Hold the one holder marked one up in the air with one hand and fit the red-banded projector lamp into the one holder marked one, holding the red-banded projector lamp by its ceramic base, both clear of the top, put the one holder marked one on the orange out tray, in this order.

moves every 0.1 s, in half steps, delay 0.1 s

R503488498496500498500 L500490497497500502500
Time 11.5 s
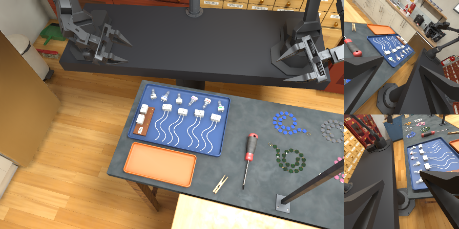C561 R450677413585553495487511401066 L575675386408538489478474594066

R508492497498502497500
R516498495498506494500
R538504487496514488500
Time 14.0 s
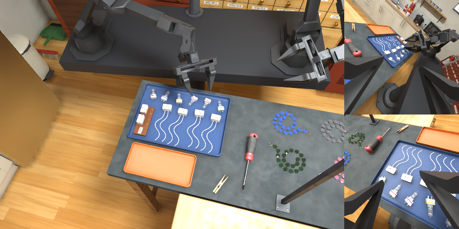C561 R514696381518574435406494467066 L575675386408538489478474594066

R508490488518512493500
R507484492
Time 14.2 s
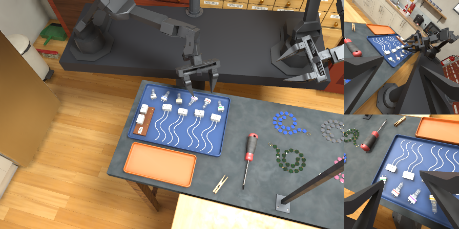C561 R515698380514580442404498474066 L575675386408538489478474594066

hold
R505476493
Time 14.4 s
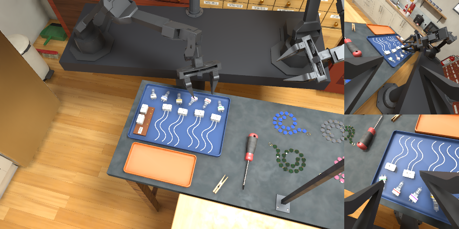C561 R515699380514582444403499475066 L575675386408538489478474594066

hold
R504472492
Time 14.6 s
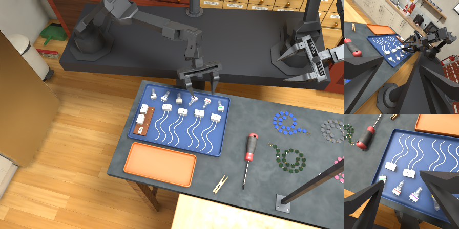C561 R515699380514582444403499475066 L575675386408538489478474594066

R502470493496500495500
R502470493
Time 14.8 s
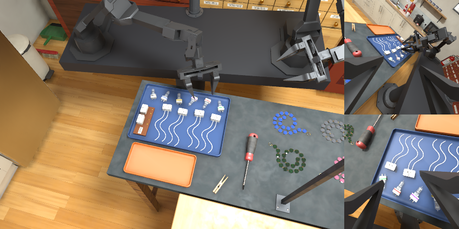C561 R515700380514582445403499475066 L575675386408538489478474594066

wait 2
R500480497496506495500
R497492502499514496500
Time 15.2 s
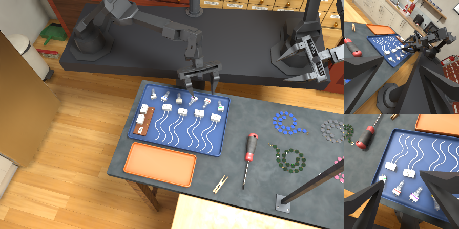C561 R515699380513582445403499476066 L575675386408538489478474594066

R484510505499534493500
R472526507498556491500
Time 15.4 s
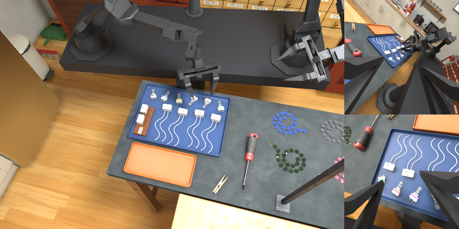C561 R514701380511582444402500480066 L575675386408538489478474594066

R471528505497560490500
R477522503495550491500
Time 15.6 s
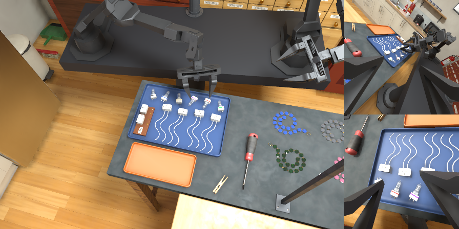C561 R512703380504582443400503497066 L575675386408538489478474594066

R489504499494532492500
hold
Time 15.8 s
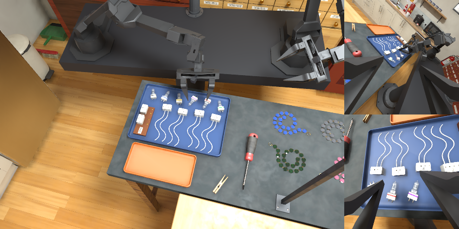C561 R509708380497582443401504512066 L575675386408538489478474594066

hold
hold
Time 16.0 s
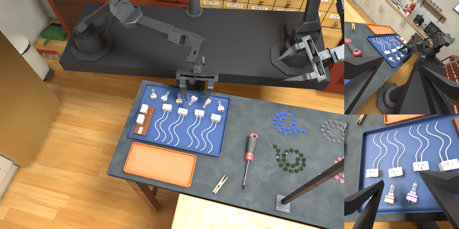C561 R509709380495582443401504515066 L575675386408538489478474594066

R510472500
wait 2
R510478490494500492485
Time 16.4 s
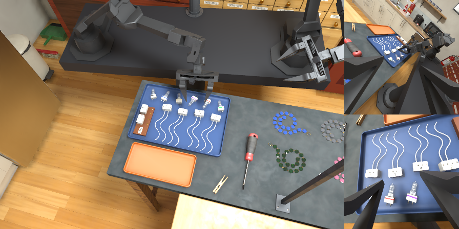C561 R509709380495582443401504515066 L575675386408538489478474594066

R508486478494502489500
R514502466492502486500
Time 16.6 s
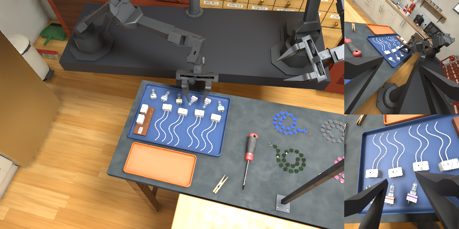C561 R509709380495582442401505515051 L575675386408538489478474594066

R516518456493502485500
R515524452493502485500
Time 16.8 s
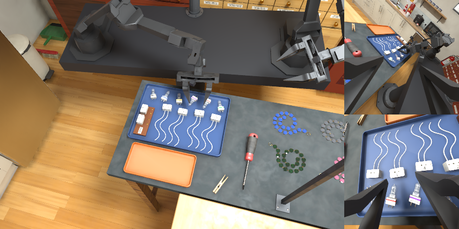C561 R510712378497581442401507515051 L575675386408538489478474594066

R514522456494502487500
R509510467
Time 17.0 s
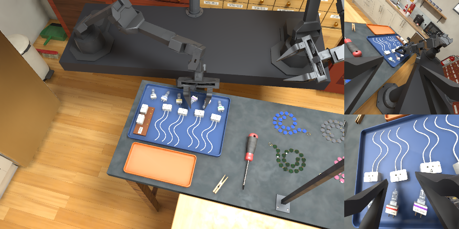C561 R511715375498581441402509515051 L575675386408538489478474594066

R508498478
hold
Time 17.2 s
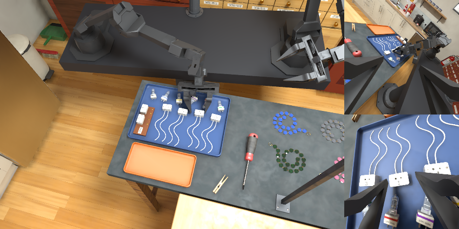C561 R511719373499581441402510515051 L575675386408538489478474594066

R507478489497502492460
R507474489497502492460
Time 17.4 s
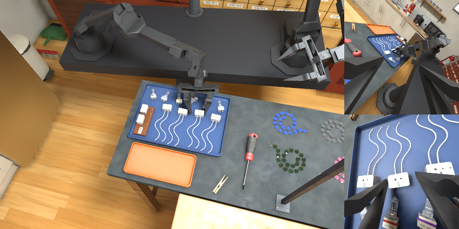C561 R511720373499581441402510515051 L575675386408538489478474594066

R507472489495502494460
R505474491495502494490
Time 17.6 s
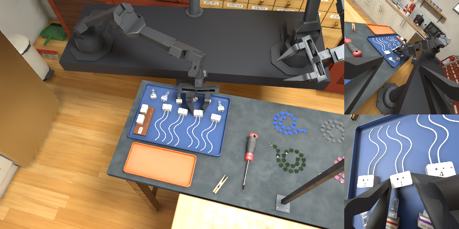C561 R511720373500581441402511515034 L575675386408538489478474594066

R505474491495502494490
R505474491495502494490
hold
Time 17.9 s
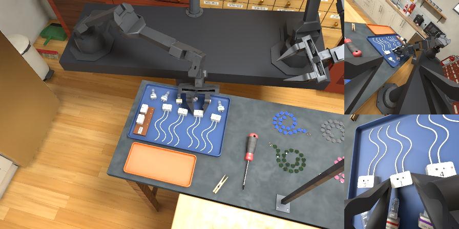C561 R511720373500581441402511516034 L575675386408538489478474594066

hold
R504474492496500495500
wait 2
R502448493495500491500 L492492496496506498490
R501422494494500489500 L485496497492516496500
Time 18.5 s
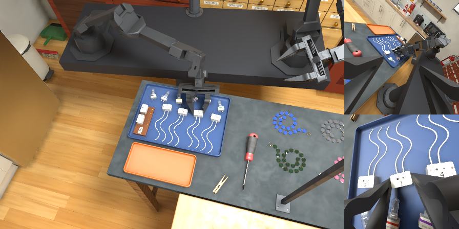C561 R511720373500581441402511516034 L575675386408538489478474594066

R493384498492500486500 L466504499486538488500
R484344500488502482500 L448510503478562482500
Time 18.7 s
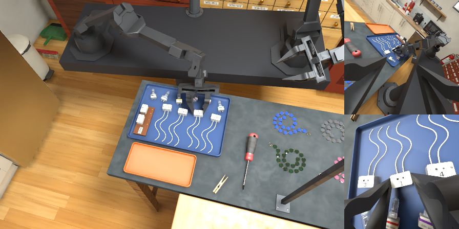C561 R511719373500581441402511516034 L574676386408539492481475595056

R473318501484500480500 L433516505471580480500
R461316503481498482500 L423520505467590478500
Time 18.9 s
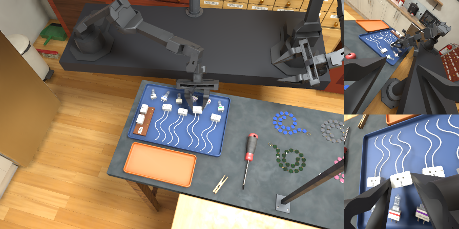C561 R510711374502580440402514516034 L571677386410544505496481598056

R458334508473492488500 L417522505461594480500
R459356512464484493500 L414522505459596481500
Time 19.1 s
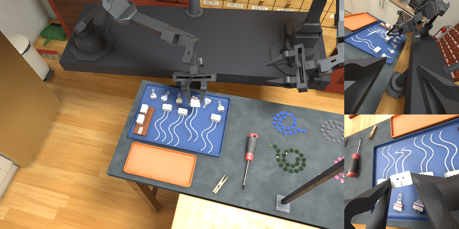C561 R506698375505577436402518513034 L563680387419552527526490596056

R463376514456474496500 L413522503458598485500
R465390517453468499500 L412522501456598486500
